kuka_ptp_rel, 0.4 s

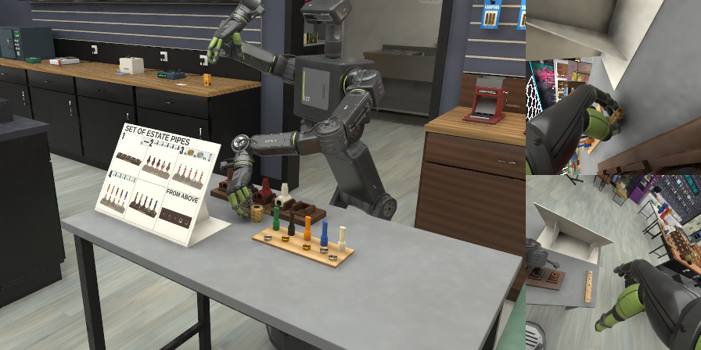R joints 113 35 -60 109 -94 114 -109, 408 -124 448, 0 0 -100, 100 0 0, 96, tips 15 -12 123, 21 106 124, 4 106 125, -13 107 122, -28 104 102. L joints 67 27 -87 81 27 -100 68, 549 244 21, -21 50 -84, -92 -39 0, 18, tips 15 -30 125, 24 -62 126, 6 -64 125, -10 -40 66, -22 -39 60. Torso joints 471. Base. Camera 1267 1443 642, -51 -79 -34, -84 54 1

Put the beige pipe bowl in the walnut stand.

L: GRIP(0.2)
L: SET_thumb({thumb_x 2.8, thumb_y -31.9, thumb_z -11.0})
L: SET_index({index_x -2.0, index_y 13.6, index_z -5.2})
L: SET_middle({middle_x -1.0, middle_y 15.3, middle_z -5.6})
L: SET_ring({ring_x 0.0, ring_y 0.0, ring_z -3.1})
L: SET_little({little_x 1.0, little_y 0.0, little_z -3.4})
